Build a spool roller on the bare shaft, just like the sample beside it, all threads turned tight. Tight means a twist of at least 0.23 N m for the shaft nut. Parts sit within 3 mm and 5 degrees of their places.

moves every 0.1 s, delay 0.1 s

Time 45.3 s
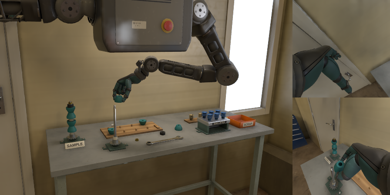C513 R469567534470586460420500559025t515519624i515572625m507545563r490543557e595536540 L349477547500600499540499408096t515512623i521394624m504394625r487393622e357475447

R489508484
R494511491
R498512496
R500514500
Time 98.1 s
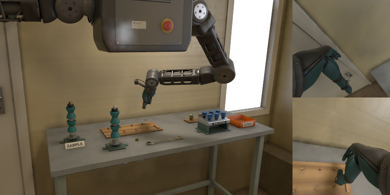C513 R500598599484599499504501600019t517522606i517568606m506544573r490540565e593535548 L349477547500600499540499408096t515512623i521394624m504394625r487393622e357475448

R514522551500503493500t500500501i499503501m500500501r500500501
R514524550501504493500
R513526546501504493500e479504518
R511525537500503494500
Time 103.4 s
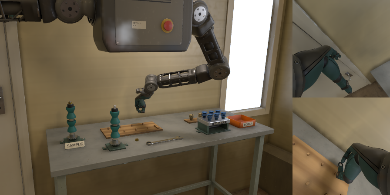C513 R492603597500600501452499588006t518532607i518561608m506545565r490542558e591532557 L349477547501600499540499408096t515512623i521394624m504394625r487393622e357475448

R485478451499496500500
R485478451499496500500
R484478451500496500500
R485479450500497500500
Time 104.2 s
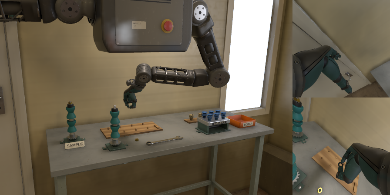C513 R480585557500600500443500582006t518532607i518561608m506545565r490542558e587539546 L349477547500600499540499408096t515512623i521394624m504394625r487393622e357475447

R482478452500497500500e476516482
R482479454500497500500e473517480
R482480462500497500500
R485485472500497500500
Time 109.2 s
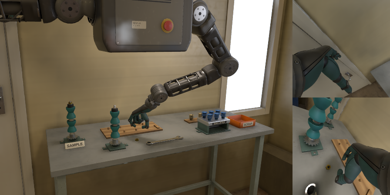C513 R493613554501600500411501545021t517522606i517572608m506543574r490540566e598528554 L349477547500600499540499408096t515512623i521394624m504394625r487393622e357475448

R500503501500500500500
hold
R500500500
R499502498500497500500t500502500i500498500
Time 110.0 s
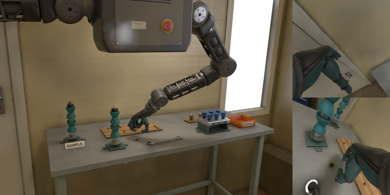C513 R492618553500600500406500534017t517525606i517569607m506544573r490541565e596528556 L349477547500600499540499408096t515512623i521394624m504394625r487393622e357475447

R493517489500484500500t500502499i500497499m500500499r500500499
R495516492499488500500t501499501i500501501m500500502r500500501
R497515496
R500511498500498500500
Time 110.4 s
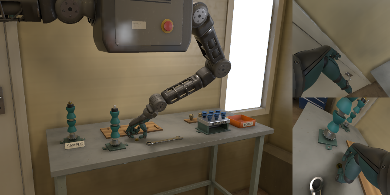C513 R489625549500600500401500514015t517526606i517568607m506543573r490540565e591530560 L349477547500600499540499408096t515512623i521394624m504394625r487393622e357475447

R500506498t500499500r500500501
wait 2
Ri499502501
Rt500505500i500496501
hold
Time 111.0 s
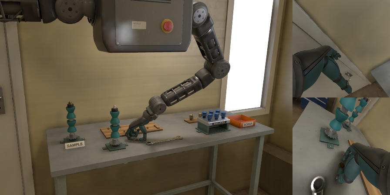C513 R489627548500600500401500514017t517524606i517568607m506543574r490540566e590531560 L349477547500600499540499408096t515512623i521394624m504394625r487393622e357475447

hold
Rt500503500i500495500
Ri500495500
Rt500497500i501495500
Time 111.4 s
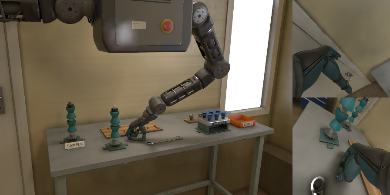C513 R489627548500600500401500514010t517529606i518564607m507543574r490540566e590531560 L349477547500600499540499408096t515512623i521394624m504394625r487393622e357475447

R501501500i501496501
Ri501496501
Ri500496500
Ri500495500
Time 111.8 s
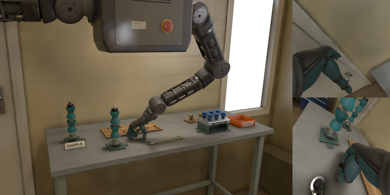C513 R489627548500600500401500514009t517527606i519559608m507543574r490540566e590531560 L349477547500600499540499408096t515512623i521394624m504394625r487393622e357475447

Ri500495500
Rt500503499i500499499m500500499
Rt500506498i500497498m500500497r500500498
Rt500509497i501495496r500500497
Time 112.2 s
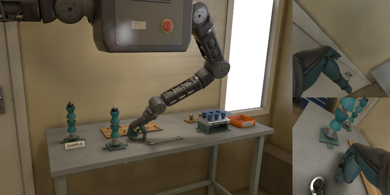C513 R489627548500600500401500514008t517526607i519555608m507543574r490540566e590531560 L349477547500600499540499408096t515512623i521394624m504394625r487393622e357475447

Rm500500497
Rm500500497r500500497
Rt500504497m500500497r500500497
Rm500500497
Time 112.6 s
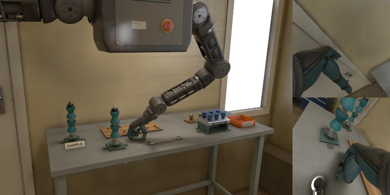C513 R490627548500600500401500514006t518531607i518558608m507544571r490540563e590531560 L349477547500600499540499408096t515512623i521394624m504394625r487393622e357475447

Rt499503497i502491496m500500497r500500497
R500499500
R500494500m500500497r500501497
R497485499500499500500
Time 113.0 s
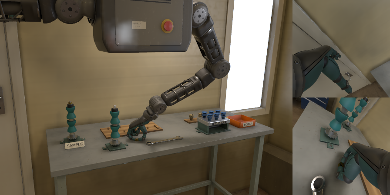C513 R490627548500600500401500514006t518531607i519558608m507544567r490540559e590531560 L349477547500600499540499408096t515512623i521394624m504394625r487393622e357475447

R493473499500497500500i501491495m500500497r500501498
R486462498500494500500e497487520
R480454496500493500500m500501498r500501498e492487524
R474451494499493500500
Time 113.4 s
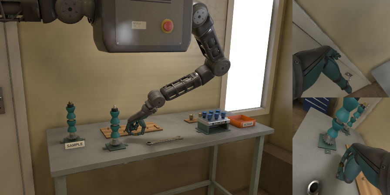C513 R487617548500600500400500510006t518531607i519558608m507544564r490542557e590527564 L349477547500600499540499408096t515512623i521394624m504394625r487393622e357475447

R472451492499493500500
R470451491500492500500
R470452489500492500500
R470452487500492500500
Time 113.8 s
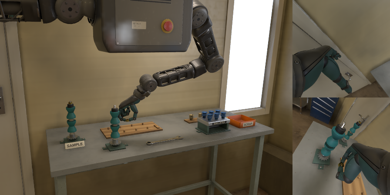C513 R476597545500600500400500499006t518531607i518558608m507545563r490542556e584524573 L349477547500600499540499408096t515512623i521394624m504394625r487393622e357475447

R472453484500493500500
R477458482500493500500e471498515
R485466481499494500500
R493478486
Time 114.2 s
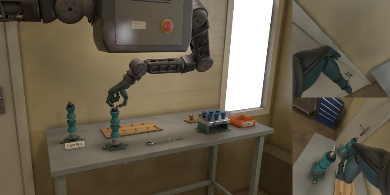C513 R465578539500600500401500489006t518531607i518558608m507545563r490542556e573524579 L349477547500600499540499408096t515512623i521394624m504394625r487393622e357475447

R498490493
R500498498500500500500
hold
hold
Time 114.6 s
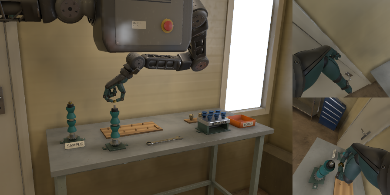C513 R464572535500600500401500486006t518531607i518558608m507545563r490542556e569524580 L349477547500600499540499408096t515512623i521394624m504394625r487393622e357475448

R500501492
R501501486
R502503483
R502504487
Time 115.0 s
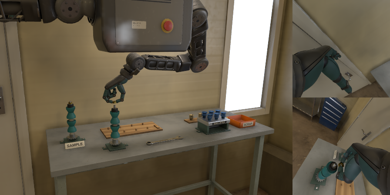C513 R464573531500600500401500486006t518531607i518558608m507545563r490542556e568526579 L349477547500600499540499408096t515512623i521394624m504394625r487393622e357475448

R501504492
R500501497
hold
hold
R501501501
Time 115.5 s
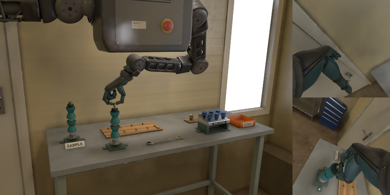C513 R464574529500600500401500486006t518531607i518558608m507545563r490542556e568528577 L349477547500600499540499408096t515512623i521394624m504394625r487393622e357475448

R501503501
R501504501
R501505500
R501506500
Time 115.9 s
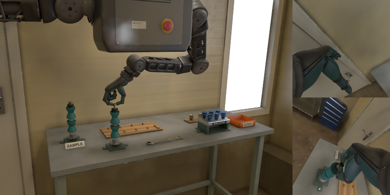C513 R464575529500600500401500486006t518531607i518558608m507545563r490542556e568528577 L349477547500600499540499408096t515512623i521394624m504394625r487393622e357475448

R500506500t498503497r500501500
hold
R501502501
hold
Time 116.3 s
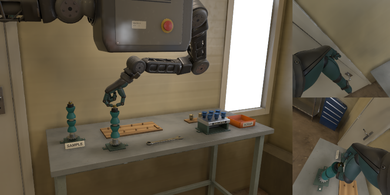C513 R464576529500600500401500486006t518531607i518558608m507545563r490543556e568528577 L349477547500600499540499408096t515512623i521394624m504394625r487393622e357475448

hold
R501501501500507500500
R501501501500517500500
R502502501500534500500e503525470
R502502501500548499500
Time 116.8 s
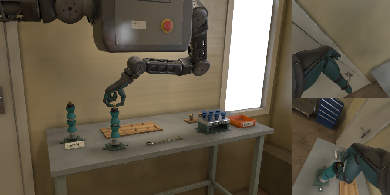C513 R464576529500600499400500496006t517531607i518558608m507545563r490543556e569530574 L349477547500600499540499408096t515512623i521394624m504394625r487393622e357475448

R502501500501556500500
R503501500501558500500e482535442
R503501500500558500500
R502501499500557500500
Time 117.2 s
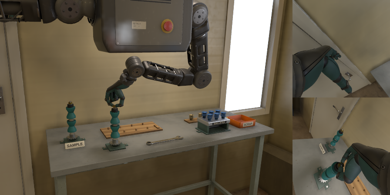C513 R465576529500600500422500562006t517531606i519559608m507545563r490543556e566544554 L349477547500600499540499408096t515512623i521394624m504394625r487393622e357475447

R501501498501557500500e469521425
R501500498501557500500e471514405
R501500497500558500500e469502393
R501501497500554500500e465488397
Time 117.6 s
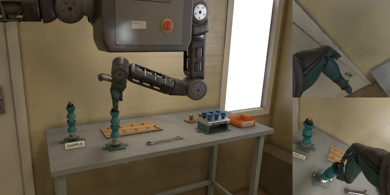C513 R465576529499600500489500599006t516531606i518559608m507545563r490543556e554553524 L349477547500600499540499408096t515512623i521394624m504394625r487393622e357475448

R501501498500535499500e474486433
R501501498500515499500
hold
hold
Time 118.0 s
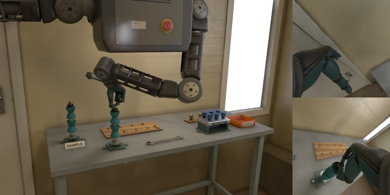C513 R466576528500600499540500592006t517531606i518559608m507545563r490543556e544549496 L349477547500600499540499408096t515512623i521394624m504394625r487393622e357475448

R501501499500497500500t499502499i501492496
R501501499501490500500t500501500i501497499e509504512
R500501500501472500500t500499500i500501500e526503510
R500501500501454500500t500496501i500503500e542502515
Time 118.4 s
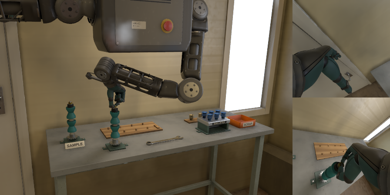C513 R466576528500600500535500594006t517531607i518559608m507545563r490543556e546550498 L349477547500600499540499408096t515512623i521394624m504394625r487393622e357475447

R500501500502444500500t499494501i499505500
R499500502503441501500t499496500
R499499502502441501500t500500499e548498561
R499499501501442502500i500503500m500500502r500499502
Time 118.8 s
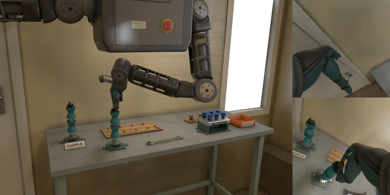C513 R465577529499600503466497594014t516526607i518564608m507545563r490543556e564551509 L349477547501600499540499408096t515512623i521394624m504394625r487393622e357475448

R499500501501442502500m500499506r500499505
R499500501501442503500r500499505e527479577
R499499501500443503500i500500499m500500506r500499505
R499499502499446502500m500500506r500499505
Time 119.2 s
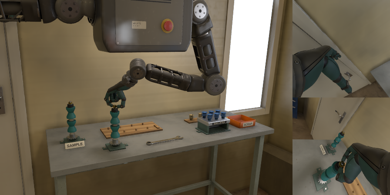C513 R465577529494600503405493530013t517527606i518566608m507544568r490542560e580543545 L349477547500600499540499408096t515512623i521394624m504394625r487393622e357475447

R498499501498448501500r500499504
R497499501498449501500r500499503
R497499502499449500500r500499502
R498499501499449500500m500500501
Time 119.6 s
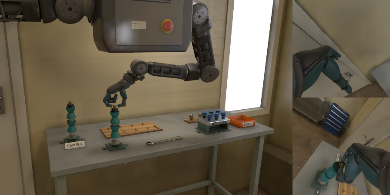C513 R465577528492600498406492467013t517527606i518566607m507544573r490541565e577534565 L349477547500600499540499408096t515512623i521394624m504394625r487393622e357475447

R498499499499448499500
R498499499499445499500e448485527
R497499499499443499500
R498499498498441499500
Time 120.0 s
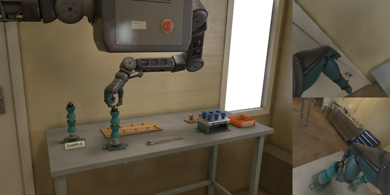C513 R465577528496600493461492408013t517527606i518566607m507544574r490540566e555524584 L349477547500600499540499408096t515512623i521394624m504394625r487393622e357475448

R499499498499441499500
R499499498500441499500
R499499498500441499500e432484496
R499499498500441499500
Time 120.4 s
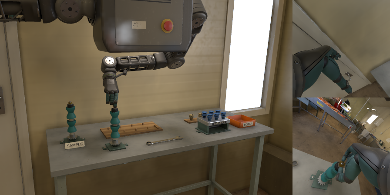C513 R465577528502600492531492405013t517527606i518566607m507544574r490540566e535521585 L349477547500600499540499408096t515512623i521394624m504394625r487393622e357475448

R500499499500441499500
R501500498501441499500e455497477
R501500499501441500500e466505474
R501499498500442500500e467492482
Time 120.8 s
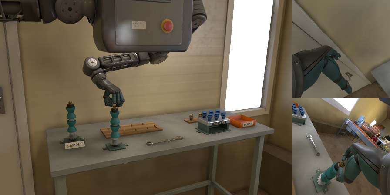C513 R465577528508600496591491458013t517527606i518566607m507544574r490540566e513516579 L349477547500600499540499408096t515512623i521394624m504394625r487393622e357475447

R501499499501449500500e467477492
R500499501501469500500
hold
hold
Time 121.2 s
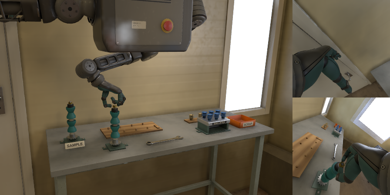C513 R465576528508600502597491524013t517527606i518566607m507544574r490540566e501511575 L349477547500600499540499408096t515512623i521394624m504394625r487393622e357475448

R499500500500500500500
hold
hold
R501500499t501505500i500495500
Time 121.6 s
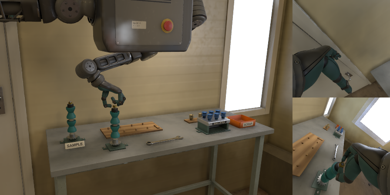C513 R465577528509600502596491525013t517527606i518566607m507544574r490540566e501511574 L349477547500600499540499408096t515512623i521394624m504394625r487393622e357475448

R502500498500501500500
hold
R500500500500502500500t500502500i501495500
R499500500500504500500t500498500i500499500
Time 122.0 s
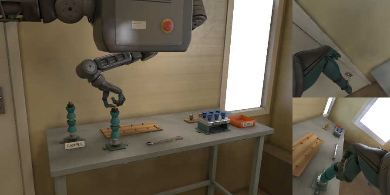C513 R466576527509600502597491524006t518532607i518561608m507544574r490540566e501512574 L349477547500600499540499408096t515512623i521394624m504394625r487393622e357475448

R500500500500510500500t500501498i501497498m500500499r500500499
R499500500500527500500t501505497i501494496m500500497r500500497e519518502
R499500501500544500500t501508496i502492495
R499501501500554500500i501492496m500500497r500500497e536519510
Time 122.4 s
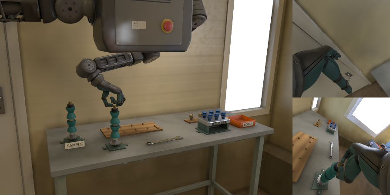C513 R466576527509600500600491499005t518532605i518561607m507544572r490540564e504514575 L349477547500600499540499408096t515512623i521394624m504394625r487393622e357475448

R499501502500557500500t500508497i501490496m500500497r500500497e536504519
R499501502500557500500i501490496m500500497
R500501502500557500500m500500497r500500497e550508517
R500501502500557500500m500500497r500501497
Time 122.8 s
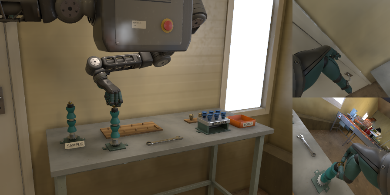C513 R465576527505600493562491422005t518533606i518561608m507544568r490540560e525520582 L349477547501600499540499408096t515512623i521394624m504394625r487393622e357475448

R500501502500557500500
R501502502500557500500i502490495m500500497r500501498
R501502502500557501500
R501502502501557501500m500500497r500501498
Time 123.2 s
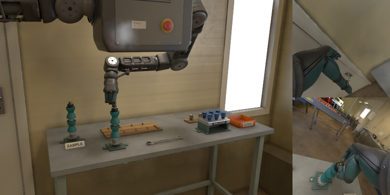C513 R464576528499600491487491401005t518533606i518561608m507544565r490541558e549525583 L349477547501600500540499408096t515512623i521394624m504394625r487393622e357475448

R502502502501557501500
R502502502500555501500
R502502501500553501500m500501499r500501499
R502502501500551500500
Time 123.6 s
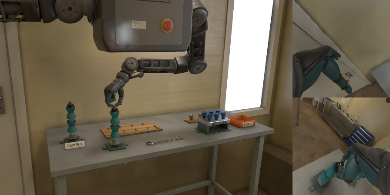C513 R464576528494600494427491432005t518533606i518561608m507544563r490542556e566527578 L349477547501600499540499408096t515512623i521394624m504394625r487393622e357475448

R502502500500550500500
R502502500501550501500
R502502500501551501500
R502502499501552500500
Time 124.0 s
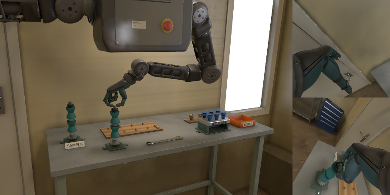C513 R465576529491600500400491505005t518533606i518561608m507545562r490543555e581540553 L349477547501600499540499408096t515512623i521394624m504394625r487393622e357475448

R502502499501554500500
R501502499501556500500e481523420
R501502499501558500500
R501501499501558499500e460512429
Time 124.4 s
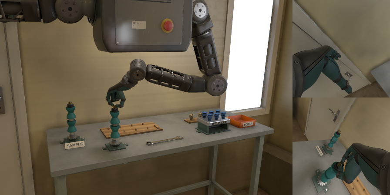C513 R465577529493600505425492566005t518533606i518561608m507545562r490543555e578547529 L349477547501600499540499408096t515512623i521394624m504394625r487393622e357475448

R500501498501558499500
R500501499501557499500
R500501499501557499500e443495453
R500501499501549499500e449497478
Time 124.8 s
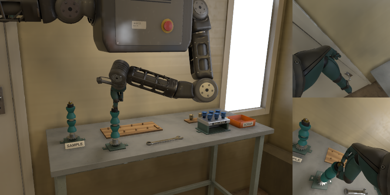C513 R466577529500600508505492600005t518533606i518561608m507545562r490543555e555549497 L349477547500600499540499408096t515512623i521394624m504394625r487393622e357475448

R499501500501529499500
hold
hold
hold
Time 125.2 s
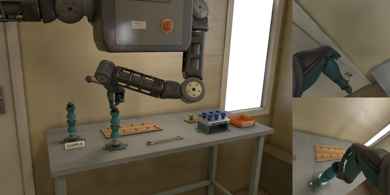C513 R466577528503600508530492595005t518533606i518561608m507545562r490543555e547549496 L349477547500600499540499408096t515512623i521394624m504394625r487393622e357475448

R500500501501497500500t500504498i501494497e503503509
R500501501500491500500t500501500i500499500
R500501501500472500500t500498500i500502500e529502508
R500501502500454500500t500496501i500504500
R501500502500443500500t500495502i500504500
